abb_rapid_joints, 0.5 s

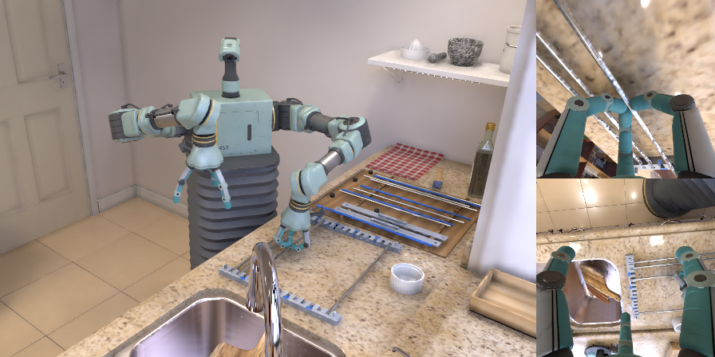R joints 108 29 -85 78 -127 135 88, 548 -177 491, 0 1 -100, -5 100 1, 142, tips 0 -82 147, 71 41 147, -71 41 147. L joints 99 21 -111 85 -94 85 73, 520 79 268, -14 -11 -98, 75 64 -18, 3, tips 0 15 132, 6 -4 132, -6 -4 131. Torso joints 370. Base. Camera 1805 -366 1128, -87 25 -42, 27 96 2
T_ROB_R: MoveAbsJ [108.5,29.1,-84.8,78.4,-127.3,135.4,88.5], vmax, fine, tool0;
T_ROB_R: g_MoveTo 142.1;
T_ROB_R: Set_thumb [0.0,-81.8,146.7];
T_ROB_R: Set_index [70.7,40.8,146.7];
T_ROB_R: Set_middle [-70.7,40.8,146.7];
T_ROB_L: MoveAbsJ [99.1,21.3,-111.2,84.8,-93.9,85.0,72.8], vmax, fine, tool0;
T_ROB_L: g_MoveTo 3.2;
T_ROB_L: Set_thumb [0.0,14.8,132.3];
T_ROB_L: Set_index [5.8,-3.6,132.0];
T_ROB_L: Set_middle [-6.0,-3.9,131.5];
Set_torso [370.5];
Set_base [0.0,0.0,0.0];

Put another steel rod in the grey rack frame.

T_ROB_L: MoveAbsJ [98.4,21.1,-111.8,84.5,-94.1,84.9,72.7], vmax, fine, tool0;
T_ROB_L: g_MoveTo 0.0;
T_ROB_L: Set_thumb [0.0,9.4,129.3];
T_ROB_L: Set_index [-0.8,0.4,126.8];
T_ROB_L: Set_middle [-0.5,-0.5,127.3];
Set_base [0.0,0.2,0.0];
